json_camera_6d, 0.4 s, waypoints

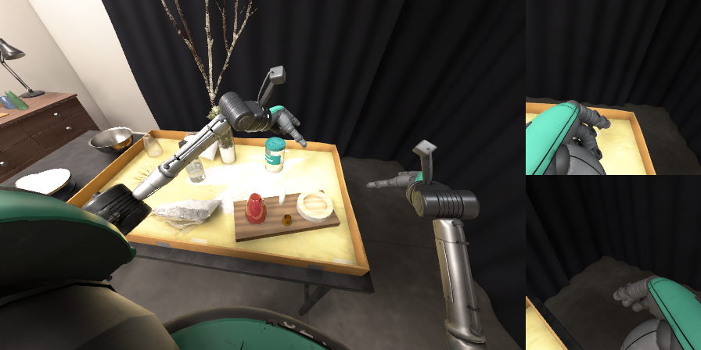R 372 16 521, -22 1 98, 95 -22 22, 96, tips 15 -12 123, 21 106 124, 4 106 125, -13 107 122, -28 104 102. L 107 -126 513, 79 44 43, 1 70 -72, 71, tips 15 12 123, 15 -104 124, 6 -44 74, -10 -40 66, -22 -39 60. Base. Head 20 44. Camera 592, 0 -72 -70
{"right": {"position": [0.372, 0.016, 0.521], "rotation": [-0.218, -0.975, -0.035, 0.951, -0.220, 0.217], "gripper": 0.096, "thumb": [0.015, -0.012, 0.123], "index": [0.021, 0.106, 0.124], "middle": [0.004, 0.106, 0.125], "ring": [-0.013, 0.107, 0.122], "little": [-0.028, 0.104, 0.102]}, "left": {"position": [0.107, -0.126, 0.513], "rotation": [0.619, -0.566, -0.544, 0.006, 0.696, -0.718], "gripper": 0.071, "thumb": [0.015, 0.012, 0.123], "index": [0.015, -0.104, 0.124], "middle": [0.006, -0.044, 0.074], "ring": [-0.010, -0.040, 0.066], "little": [-0.022, -0.039, 0.060]}, "base": [0.000, 0.000, 0.000], "head": [0.350, 0.769]}

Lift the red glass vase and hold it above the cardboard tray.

{"right": {"position": [0.230, 0.069, 0.544], "rotation": [-0.394, -0.911, -0.119, 0.813, -0.406, 0.417], "gripper": 0.096, "thumb": [0.015, -0.012, 0.123], "index": [0.021, 0.106, 0.124], "middle": [0.004, 0.106, 0.125], "ring": [-0.013, 0.107, 0.122], "little": [-0.028, 0.104, 0.102]}, "left": {"position": [0.107, -0.126, 0.513], "rotation": [0.619, -0.566, -0.544, 0.006, 0.696, -0.718], "gripper": 0.071, "thumb": [0.015, 0.012, 0.123], "index": [0.015, -0.106, 0.124], "middle": [0.006, -0.044, 0.074], "ring": [-0.010, -0.040, 0.066], "little": [-0.021, -0.039, 0.059]}, "base": [0.000, 0.000, 0.000], "head": [0.349, 0.769]}
